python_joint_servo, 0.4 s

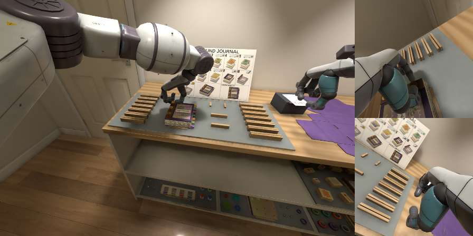R joints 151 70 -102 114 -104 70 -133, 741 -352 172, 0 0 -100, 100 -1 0, 16, tips 24 33 133, 26 84 136, 9 54 93. L joints 145 20 -117 80 93 -106 149, 836 147 56, 0 1 -100, 12 -99 -1, 3, tips 25 -39 133, 28 -72 135, 9 -54 84. Torso joints 272. Base. Camera 265 16 414, 78 15 -61, 18 -98 0
right.servo_j([2.644, 1.217, -1.789, 1.982, -1.819, 1.227, -2.322])
right.gripper.move(0.016)
right.move_thumb(0.024, 0.033, 0.133)
right.move_index(0.026, 0.084, 0.136)
right.move_middle(0.009, 0.054, 0.093)
left.servo_j([2.531, 0.352, -2.048, 1.397, 1.617, -1.853, 2.609])
left.gripper.move(0.003)
left.move_thumb(0.025, -0.039, 0.133)
left.move_index(0.028, -0.072, 0.135)
left.move_middle(0.009, -0.054, 0.084)
torso.move(0.272)
base.move(0.000, 0.000, 0.000)

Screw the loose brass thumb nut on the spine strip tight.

left.servo_j([2.574, 0.444, -2.059, 1.593, 1.401, -1.679, 2.277])
left.gripper.move(0.000)
left.move_thumb(0.026, -0.052, 0.127)
left.move_index(0.030, -0.058, 0.128)
left.move_middle(0.009, -0.054, 0.080)
